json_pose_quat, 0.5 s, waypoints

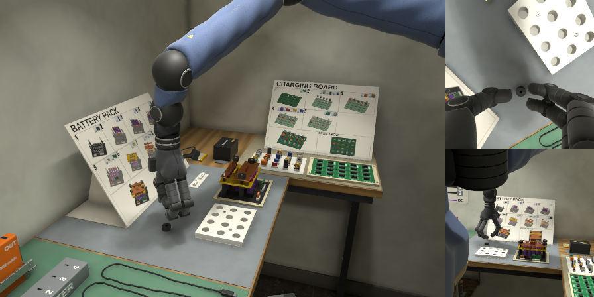R 810 -93 852, 0 0 -100, -75 67 0, 24, tips 0 -24 158, 15 23 160, -15 23 160. Base. Camera 459 615 1320, 27 -90 -35, -96 -30 1
{"arm": {"position": [0.810, -0.093, 0.852], "rotation": [0.001, -0.409, 0.913, 0.002], "gripper": 0.024, "thumb": [0.000, -0.024, 0.158], "index": [0.015, 0.023, 0.160], "middle": [-0.015, 0.023, 0.160]}, "base": [0.000, 0.000, 0.000]}

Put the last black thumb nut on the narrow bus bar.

{"arm": {"position": [0.821, -0.077, 0.848], "rotation": [0.004, -0.491, 0.871, 0.002], "thumb": [0.000, -0.023, 0.158], "index": [0.015, 0.022, 0.160]}}
